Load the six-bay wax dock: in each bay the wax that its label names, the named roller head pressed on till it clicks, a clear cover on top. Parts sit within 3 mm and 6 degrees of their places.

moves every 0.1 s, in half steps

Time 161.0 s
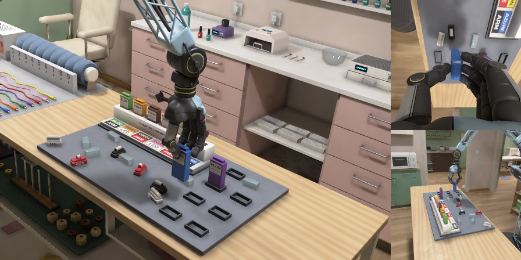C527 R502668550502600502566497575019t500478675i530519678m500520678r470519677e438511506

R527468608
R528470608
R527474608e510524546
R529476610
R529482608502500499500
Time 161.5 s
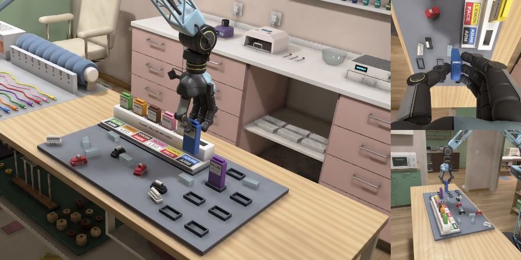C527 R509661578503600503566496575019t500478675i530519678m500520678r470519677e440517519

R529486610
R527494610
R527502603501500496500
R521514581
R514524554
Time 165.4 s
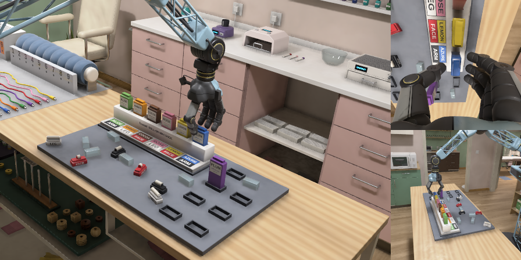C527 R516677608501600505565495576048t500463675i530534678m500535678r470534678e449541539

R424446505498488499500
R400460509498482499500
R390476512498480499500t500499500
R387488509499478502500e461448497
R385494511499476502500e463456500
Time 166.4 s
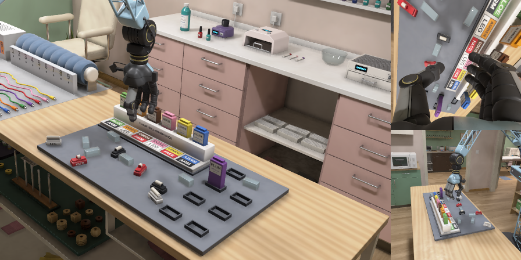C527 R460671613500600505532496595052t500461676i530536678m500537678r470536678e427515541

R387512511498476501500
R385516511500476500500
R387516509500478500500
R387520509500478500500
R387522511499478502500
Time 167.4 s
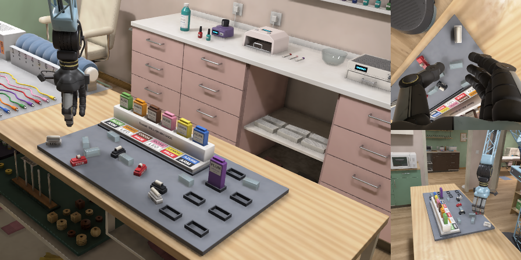C527 R402683618500600504492496600052t500461676i530536678m500537678r470536678e403511560

R402544509500484500500
R423546507500490500500
R451544503
R479532500
R494522500
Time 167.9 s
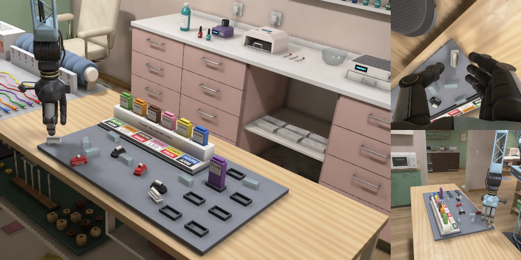C527 R388693619500600503486497599052t500461676i530536678m500537678r470536678e392516573

R500510500
R500504500
R500502500
hold
hold
hold
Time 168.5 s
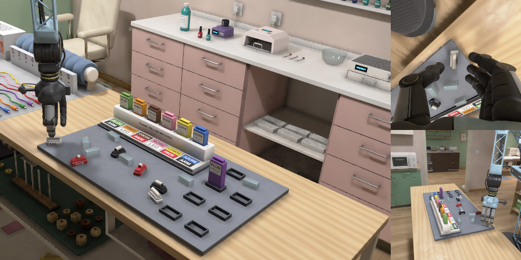C527 R388694619500600503486497599052t500461676i530536678m500537678r470536678e392517574

R501512498500498500500t500504500i500497500m500496500r500496500
R499524496t500507500i500493500m500493500r500492500
R499534496t500510500i500490500m500490500r500490500
R499534496t500512500i500489500m500489500r500489500
R499532498t500512500i500489500m500489500r500489500
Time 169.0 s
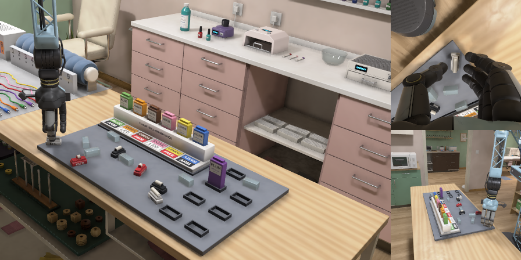C527 R387700619499600503485497599034t500470676i530527678m500527678r470526678e392522578

R500528500t500512500i500489500m500488500r500488500
R500518500t500505500i500495500m500495500r500494500
R501512498t500505500i500495500m500495500r500495500
Rt500505498i500498499m500497499r500497499
hold
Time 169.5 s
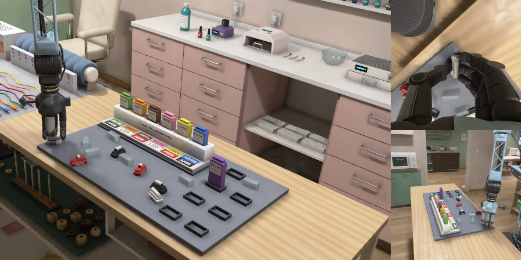C527 R387704619500600504485496599014t500480676i530517678m500518678r470516678e391525581

hold
hold
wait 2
R501492498
R501480498
R500470500
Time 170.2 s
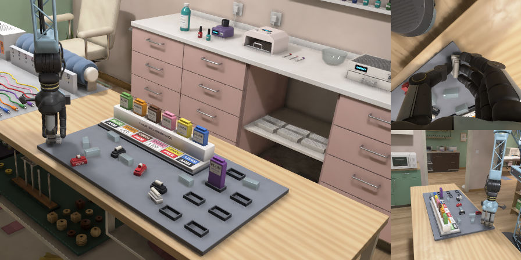C527 R388702618500600504485496599014t500480675i530517677m500518678r470516678e391523579

R498468499
R500478500
hold
R500498500
hold
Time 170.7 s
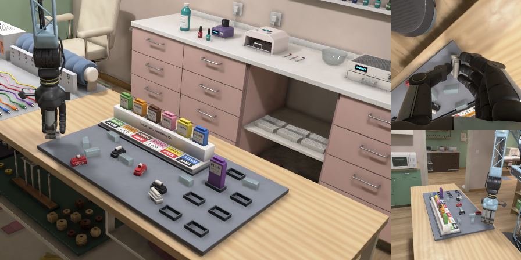C527 R387698619500600503485497599014t500480675i530517677m500518678r470516678e391520576

hold
hold
R506476502500502500500
R515448506500506500500
R536424519500516500500
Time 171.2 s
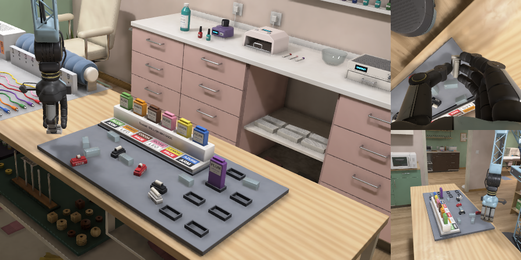C527 R389691619500600504488496599014t500480675i530517677m500518678r470515678e392517573

R558420529500526500500e537462442
R575426542502532501500
R585434545502534501500
R589442546500534500500
R592448549501534498500
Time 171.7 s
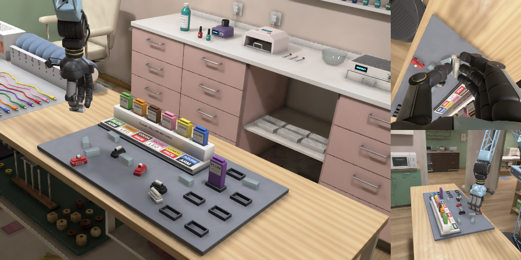C527 R409674631501600504516496599014t500480675i530517677m500518678r470515678e401510561

R594454550501534498500
R596458550502534499500
R597462553502534499500
R599468553501534498500
R599472553501534498500
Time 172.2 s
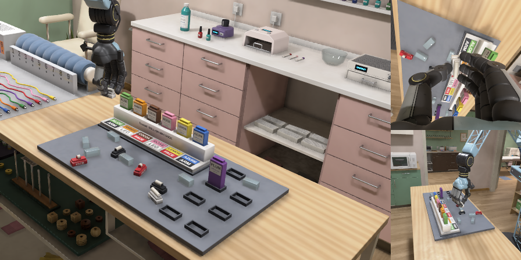C527 R435664644503600504545495589014t500480675i530517677m500518678r470515678e406514561

R599474553501534496500
R599482553501532496500
R595490552501528496500
R578508541502518499500i500498499m500496498
R554520528502508499500
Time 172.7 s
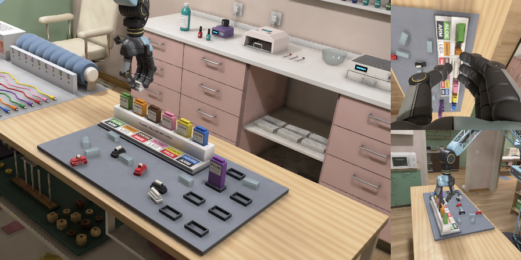C527 R457662657505600503565494576014t500480675i530516677m500518678r470515678e412525568

R526522512
R507518504
R500510500
R500506500
R500502500
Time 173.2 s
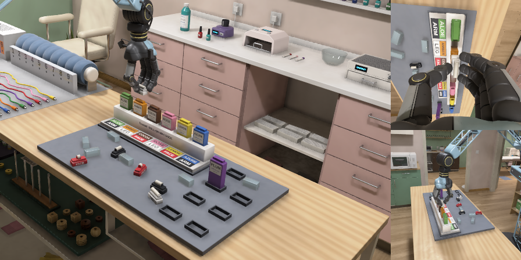C527 R460665658506600504565493576014t500480675i530516677m500518678r470515678e414529570

hold
hold
hold
R501510498i500500501m500496499
R499522498500498500500
R499532498
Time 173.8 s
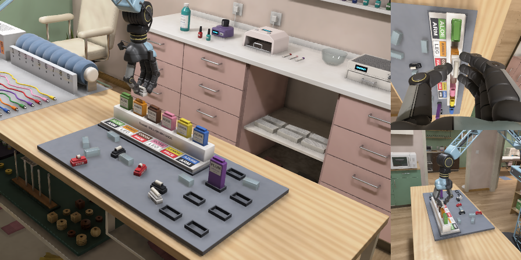C527 R459667658506600504564493576014t500480675i530516677m500518678r470515678e415530570

R501530498500498500500i500499500
R501524498
R500518500
R500516500
R500518500
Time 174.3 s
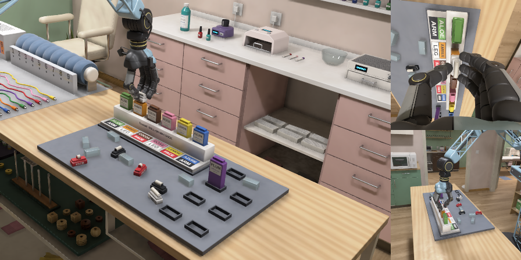C527 R459673658506600504564493577014t500481675i530516677m500518678r470515678e416533572

R501524498502500499500
R499530498503500497500
R499538498505500497500
R499542498503500497500
R499538498502500499500
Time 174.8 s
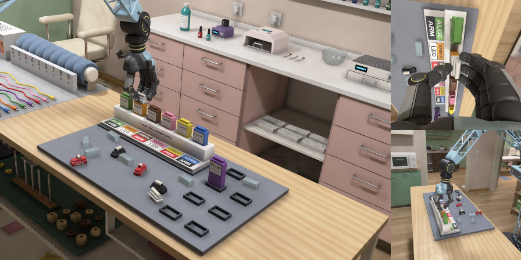C527 R460675658509599508563489576016t500480675i530516677m500519678r470516678e415533572

hold
Rt500506499r500497499
hold
R499534498t500508498i500498500r500496499
R499534498501500498500
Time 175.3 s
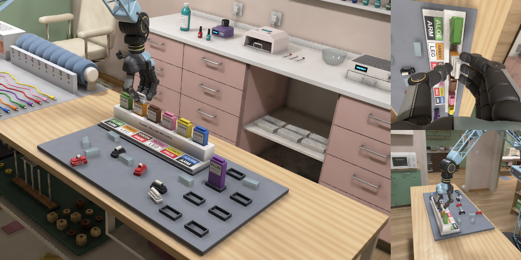C527 R459675658509599509563487576016t500480675i530516677m500519678r470516677e415532572

R497534497504500493500t500509498i500497500m500493499
R497536495507500491500
R497536495506500493500t500511497i500496500m500492498r500494499
R499534498503498497500
Rt500512496i500495499
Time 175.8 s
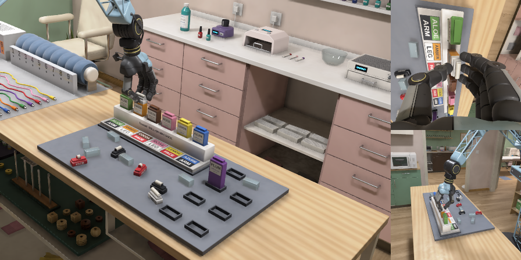C527 R459675657516597516562477575015t500481675i530517677m500520678r470516677e411528571

R500534500498500501500
Rt500513496i500494499m500490497r500492498
R500530500t500510497i500495499m500492498r500494499
R500518500t500503499i500498500m500497499r500498500e510510501
R500504500t500499500i500501500m500501500r500501500
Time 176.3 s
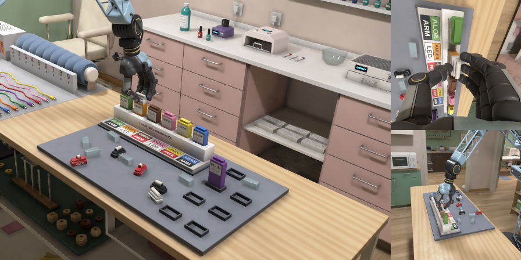C527 R459675657516597516562478575016t500481674i530517677m500520679r470517678e411528571

R500502500
R500502500t500499500i500501500m500501500r500501500
Rt500499500i500502500r500501500
Rt500497500i500504500m500503500r500503500
Rt500491501i500509501m500508500r500510500
R501498498t500486501i500515501m500510499r500516500
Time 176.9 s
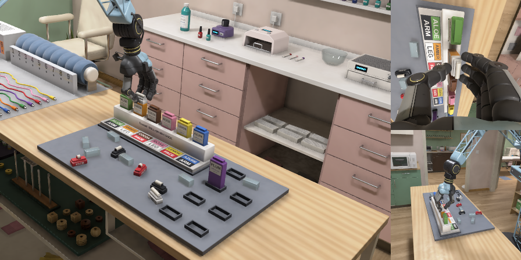C527 R459675657515598515562479575025t500477675i530522677m500525679r470521678e412528571

R502476492500502500500t500486501i500514501m500510499r500515500
R503454482500506500500t500489501i500510501m500509500r500511501
R505448460498518501500r500505500
R507458438496530505500m500503500r500502500
R509476424496538505500t500498500
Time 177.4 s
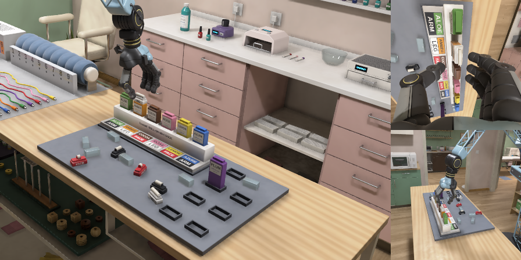C527 R460666650516598512571480568051t500462676i530536678m500536678r470536678e409520566

R511490418496540505500
R507502417496538505500
R509508417496538505500
R511512418496538505500
R510516420498538506500
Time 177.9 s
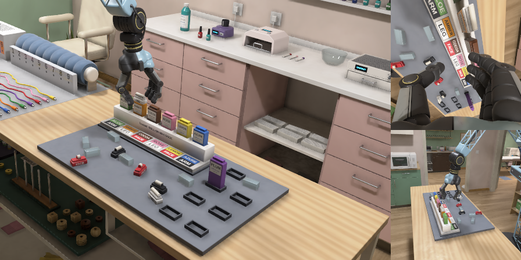C527 R463666628514599505590485540052t500461676i530536678m500537678r470536678e407513560

R510518420498538506500
R510522422498538506500
R510524422498538506500
R510528422498538506500
R510530422498538506500
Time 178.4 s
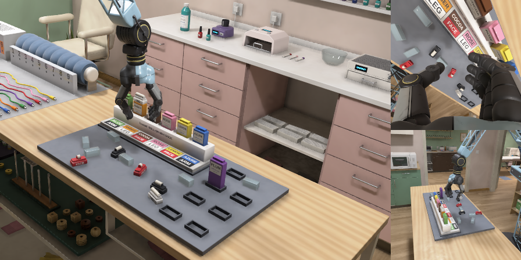C527 R465672608510599500599490507052t500461676i530536678m500537678r470536678e409512557

R507534423500538506500
R509538426500538506500
R511540426500538506500
R510548430501538504500
R509552434503534505500
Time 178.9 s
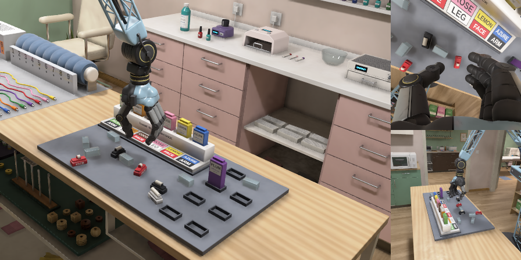C527 R468682589505600498596495473052t500461676i530536678m500537678r470536678e416514554

R504556449501522502500
R505552466
R500538485500502500500
R499524496
R500510500
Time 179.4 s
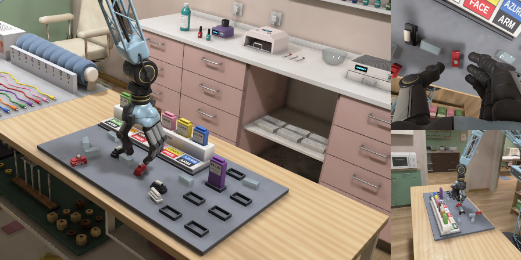C527 R468693581503600499593497463052t500461676i530536678m500537678r470536678e423521554

R500506500
hold
hold
hold
R500512500t500504500i500496500m500496500r500497500
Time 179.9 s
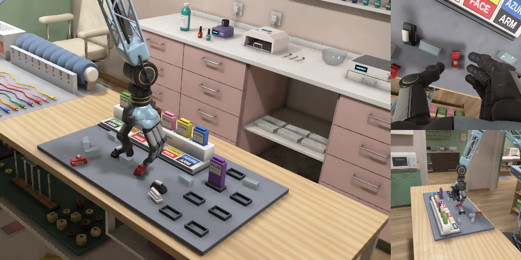C527 R469694581503600499593497463052t500461676i530536678m500537678r470536678e423521554

R502526501500498500500t500507500i500493500m500493500r500493500
R502536501t500510500i500490500m500490500r500490500
R502536501t500512500i500489500m500489500r500489500
R499532498t500512500i500488500m500489500r500489500
R501528498t500512500i500488500m500488500r500489500
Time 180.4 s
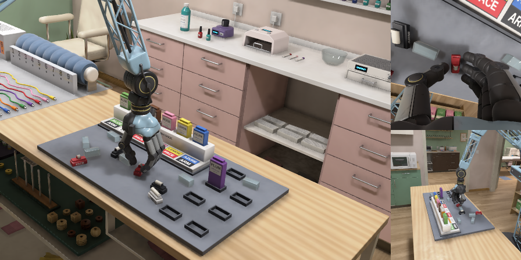C527 R469702581503600499593497464026t500474676i530523678m500524678r470524678e427527556

R500520500t500506500i500494500m500495500r500495500
R500512500t500506500i500495500m500495500r500495500
R500504500t500504498i500497499m500497499r500499499
Rt500505498r500498499
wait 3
R500502500
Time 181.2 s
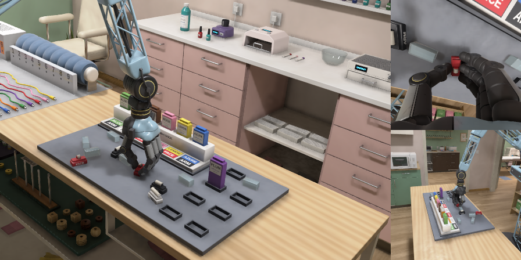C527 R469704581503600499593497464014t500480676i530516678m500518678r470518678e428529557

R500492500
R500480500
R500470500
R498468499m500495499
R498478499
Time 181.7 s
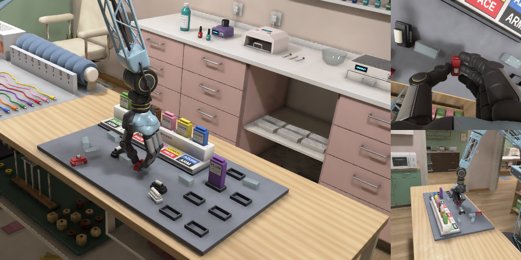C527 R469699581503600499593497464014t500481676i530515678m500518679r470517677e426525556

hold
Rm500495498
hold
R502496501
R501476502500498500500e496484486
R502454509500492500500
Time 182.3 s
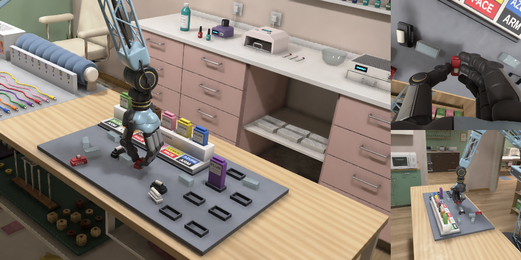C527 R469697582503600499593497464014t500481676i530514678m500518678r470517677e425523554

R500438521500480500500
R503436534500470500500
R504442545500464500500
R505448549500464500500
R505450554500462500500
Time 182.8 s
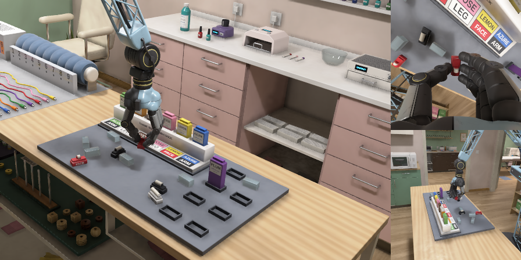C527 R470682590504600500599496489014t500481676i530514678m500518678r470517677e419515550

R504454557500462500500
R504460559501462498500
R505462562501464498500
R507464564500462500500
R506466566500462500500
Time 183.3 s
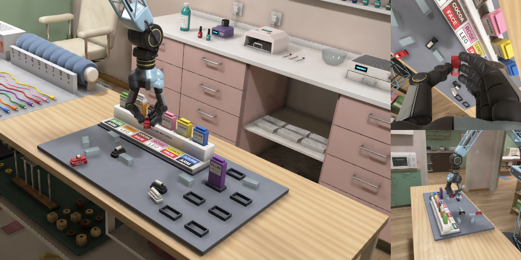C527 R471671606504600501597495523014t500481676i530514678m500518678r470517677e418513550

R506470566500462500500
R504470568502464501500
R504472566502464501500
R506476566502464499500
R507480569501462498500
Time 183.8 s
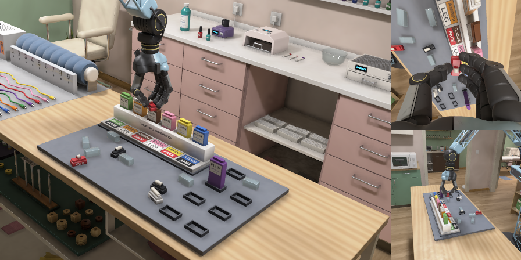C527 R472664623504600503584495553014t500481676i530514678m500518678r470517677e420516552

R506482573500462500500
R506486574502464501500
R506492573502468499500
R505506564502478499500
R503520549
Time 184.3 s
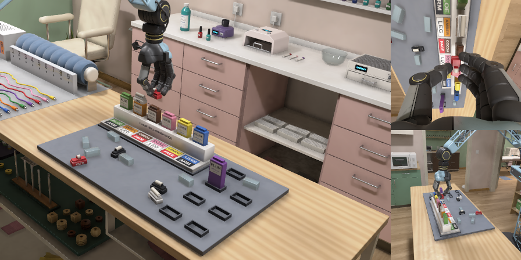C527 R473661642503600505565494575014t500481676i530514678m500518678r470517677e423524557

R503524526500498500500
R502518509
R500510500
hold
R501502498
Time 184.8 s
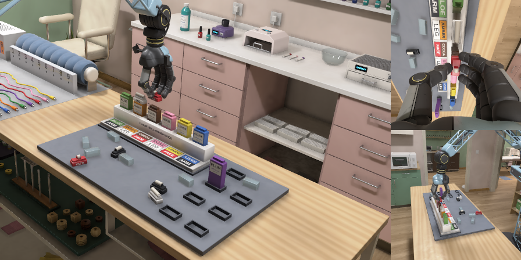C527 R474665645503600504565495576014t500481676i530514678m500518678r470517677e424529561

hold
hold
R500498500
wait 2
R500512500502500501500i500501500m500494497
R500522500m500494498
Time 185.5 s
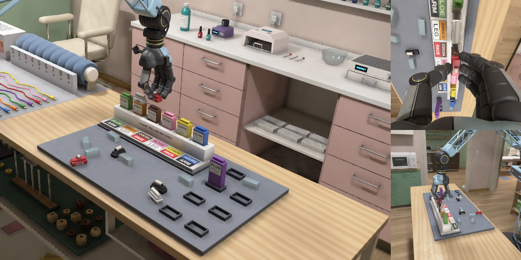C527 R474667645503600505565494576014t500481676i530515678m500518678r470517677e424529560

R500530500502500501500
R499528502502498501500
R500524500i500498500r500500501
R502518501502500501500
R500514500
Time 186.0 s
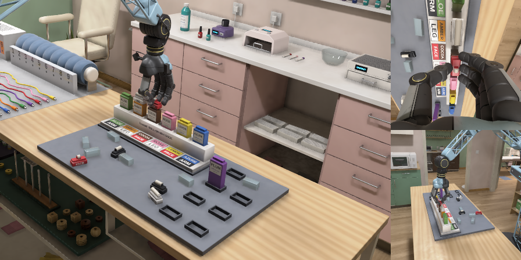C527 R474673646503600507565493576014t500481676i530514678m500518678r470517678e426532562

R499516498
R499522498502500499500
R499530498503500497500
R499534498505500497500
R498538499505500497500m500497499r500499499
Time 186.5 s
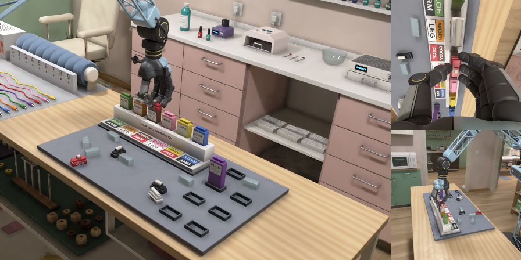C527 R474675645505599510564489576014t500480675i530514677m500518678r470517678e426532562

R499532498
hold
hold
R500516500t500504499
R500504500t500501500i500499500m500499500r500499500
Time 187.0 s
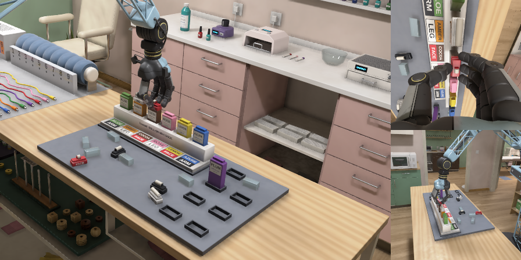C527 R474675645506599511564488576015t500480675i530514678m500518678r470518677e426531561

R500502500498500499500t500499500i500500499m500501500r500501500
Ri500501500
Rt500499500i500502500m500501500r500501500
Rt500498500i500502500m500501500r500502500
R500502500t500496500i500505500m500503500r500504500
R498498499t500491501i500510501m500508500r500509501
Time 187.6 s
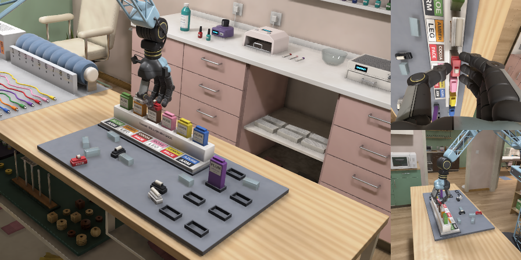C527 R474675645506599510564488576019t500478675i530516677m500521678r470520677e426531561

R495478495500504500500t500486501i500514501m500510500r500511501
R489456488500508500500t500486501i500514501m500511500r500512501
R476450476500520500500t500489500i500513500m500510500r500511500
R464462465498532501500t500494500r500507500
R460478459498538501500
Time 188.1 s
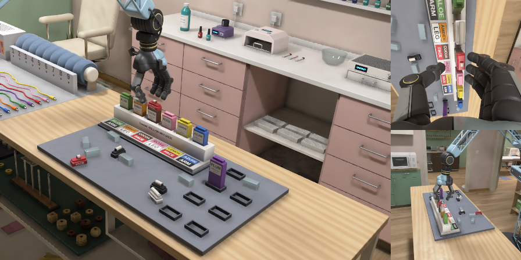C527 R469666641507599509574488566049t500462676i530535678m500535678r470535678e419522559

R457486461498538501500e460460495
R458494459498538501500
R458498459498538501500
R456504458498538501500
R456504458498540501500
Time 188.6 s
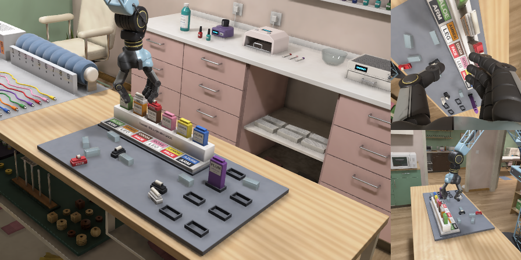C527 R458665630509599506592490537051t500462676i530537678m500536678r470536678e409513558

R458506457499540504500
R458508459499538504500
R458512459498538501500
R458512459498538501500
R457514461499538502500
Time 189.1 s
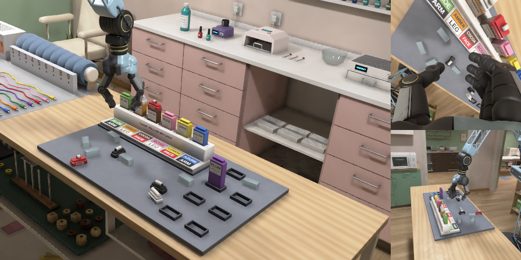C527 R447667619508600502600492503051t500462676i530537678m500536678r470536678e399508560

R460516459499538502500
R460516459499540502500
R458518459499540502500
R459518461499538502500
R462520460499538502500
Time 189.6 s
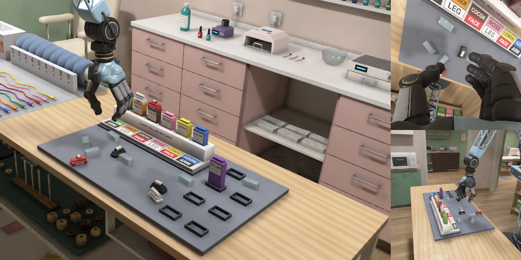C527 R437672609507600499595493469051t500462676i530537678m500536678r470536678e392505561

R461522462499538502500
R460524459499538504500
R461524462499538502500
R463526462499538502500
R462528464499538502500
